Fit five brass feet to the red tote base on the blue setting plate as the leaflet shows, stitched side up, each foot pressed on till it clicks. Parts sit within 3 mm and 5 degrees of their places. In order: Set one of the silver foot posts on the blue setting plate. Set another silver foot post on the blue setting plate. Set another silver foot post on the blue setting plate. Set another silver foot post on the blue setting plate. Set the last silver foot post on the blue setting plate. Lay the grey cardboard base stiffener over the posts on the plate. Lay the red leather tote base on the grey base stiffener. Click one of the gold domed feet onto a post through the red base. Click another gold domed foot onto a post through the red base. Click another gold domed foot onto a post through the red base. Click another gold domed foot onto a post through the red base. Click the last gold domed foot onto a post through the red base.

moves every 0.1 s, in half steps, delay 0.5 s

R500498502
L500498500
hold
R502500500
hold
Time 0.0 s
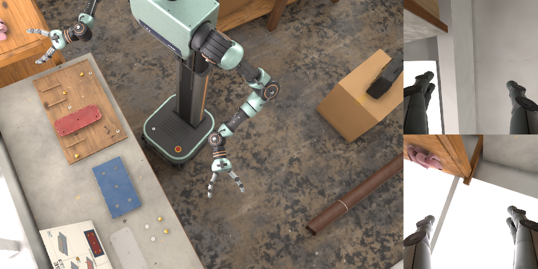C569 R326844488405520475531540414126t500425646i512574647m488574647e404810575 L549870327517519403598491516126t500575645i512426647m488426647e588819431

L502500502
R500498502
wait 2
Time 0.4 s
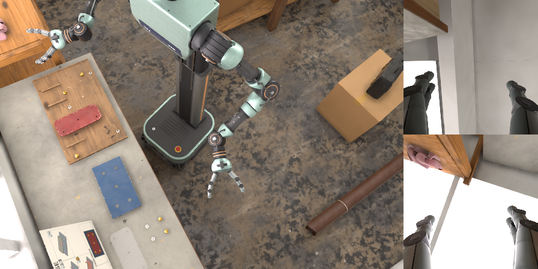C569 R326844488405520475531540414126t500425646i512574647m488574647e404810575 L548870327517519403598491516126t500575645i512426647m488426647e588819431

Rt500501500i500499500m500499500 L498498502
R504506497499506496500t500509500i500491500m500491500 L493498505500502502500
R505512493499512490500t500512500i500488500m500488500 L485498510501504506500
R508520487496518482500t500511500i500489500m500489500 L482500515503504508500
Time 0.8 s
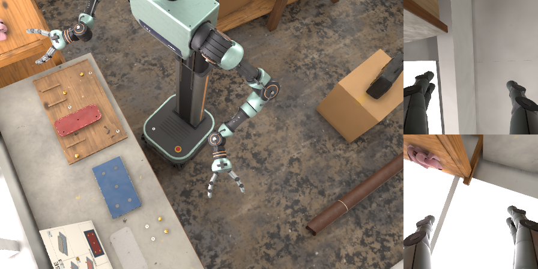C569 R326844488405520475531540414126t500425646i512574647m488574647e404810575 L549870327517519403598491516126t500575645i512426647m488426647e588819431

R512526482493522477500t500508499i500490499m500490499 L480500515503504506500
R513530480492522473500t500506500i500489500m500489500 L478498515503506506500
R510528483494520469500t500506500i500489500m500489500 L478498513501506506500
R508526485493518467500t500506500i500488500m500488500 L476496515501506508500
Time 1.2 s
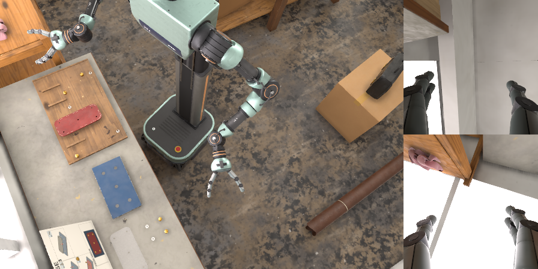C569 R326846488405525481528538412111t500435646i512563647m488563647e407815573 L546870328515520403599493514126t500575645i512426647m488426647e588819432

R506522487491516465500t500507500i500489496m500489496 L476494515503504508500
R507522489491516465500t500508499i500489491m500489491 L474494518503506508500
R507522489491516465500t500508500i500487485m500487485 L474494518501506508500
R508524487489514465500t500509497i500489488m500489488 L474494520501506508500
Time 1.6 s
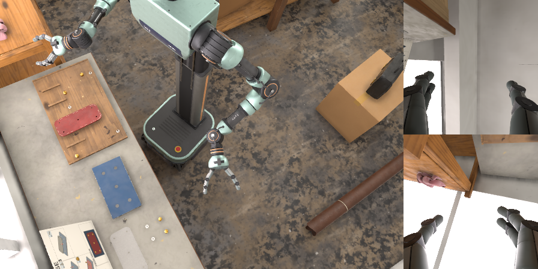C569 R328852484409540492521530407093t500442646i512552647m488552647e414829561 L543870331511522403599496511126t500575645i512426647m488426647e588819434

R508522487487514465500t500509493i500489492m500489492 L474492520503506510500
R507522489487514467500t500509489i500490497m500490497 L472492520503506510500
R507522489485514468500t500512487i500489499m500489499 L472490520501506510500
R507524489483514466500t500511491i500489500m500489500 L471490520501506510500
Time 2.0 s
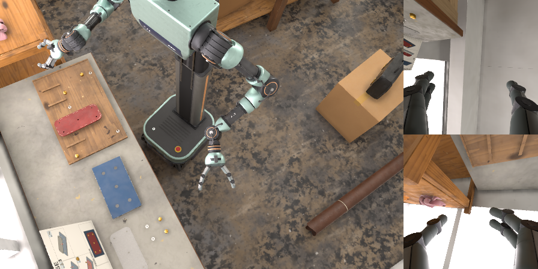C569 R330858481423563499515518403065t500452645i512534635m488534635e410832553 L536869334506524403600503507126t500575645i512426647m488426647e587820436

R507522491483514466500t500509495i500495500m500495500 L471488522501508510500
R507522491483512468500t500506498i500496500m500496500 L473486522501508510500
R507524489481512468500t500505500i500498500m500498500 L473484522501508510500
R507522489479512469500t500508500 L473484522501506510500
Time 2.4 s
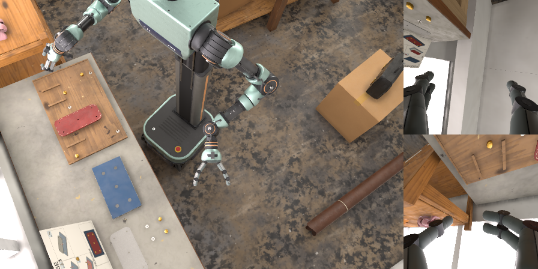C569 R332863479437578500509507401042t500464635i512524631m488524631e404831549 L531868338501526403600508503126t500575645i512426647m488426647e587820439

R509524489480514471500 L471484522502506512500
R510530486481520478500t500506500 L473482522502506512500
R516540482484528486500t500500499 L473482522501508510500
R519546479485532492500t500502498i500497499m500497499 L476480519501506510500
